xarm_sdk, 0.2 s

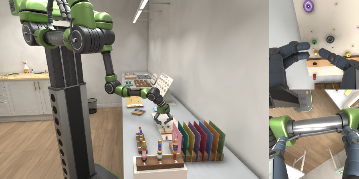R 267 -211 1560, 0 0 -100, 100 0 0, 126, tips 0 -75 146, 12 74 147, -12 74 147. L 540 305 900, 0 0 -100, 85 53 0, 17, tips 0 18 129, 12 -16 130, -12 -16 131. Base. Camera 983 -590 1437, -59 76 -27, 79 61 -1
right.set_servo_cartesian([267.3, -210.8, 1560.2, -179.9, -0.1, 90.0])
right.set_gripper_position(850)
right.move_thumb(0.0, -74.8, 145.6)
right.move_index(11.5, 73.6, 146.7)
right.move_middle(-11.5, 73.6, 146.7)
left.set_servo_cartesian([540.0, 305.2, 899.9, 180.0, 0.2, 121.8])
left.set_gripper_position(114)
left.move_thumb(0.0, 17.6, 129.4)
left.move_index(11.5, -16.3, 130.4)
left.move_middle(-11.5, -16.4, 130.7)
base.move(0.0, 0.0, 0.0)

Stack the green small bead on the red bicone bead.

right.set_servo_cartesian([267.1, -211.1, 1560.2, -179.9, -0.1, 90.0])
left.set_servo_cartesian([540.4, 305.4, 887.3, 180.0, 0.2, 121.8])
left.set_gripper_position(116)
left.move_thumb(0.0, 17.8, 129.4)
left.move_index(11.5, -17.0, 131.1)
left.move_middle(-11.5, -16.1, 130.9)
base.move(0.0, -0.3, 0.0)
